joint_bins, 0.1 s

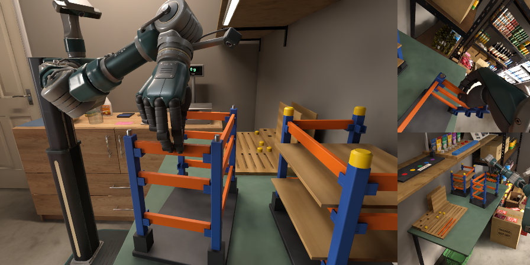R joints 81 52 -43 51 20 -110 73, 567 -602 266, 1 2 -100, -15 -99 -3, 3, tips 16 39 125, 24 56 125, 7 56 125, -10 43 56, -22 42 51. Torso joints 747. Base. Camera 630 -951 400, -7 95 -31, 100 6 -2

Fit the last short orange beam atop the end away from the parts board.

127 128 128 129 128 128 128 0 128 128 128 128 128 128 128 128 128 128 128 128 128 128 128 128 128 128 128
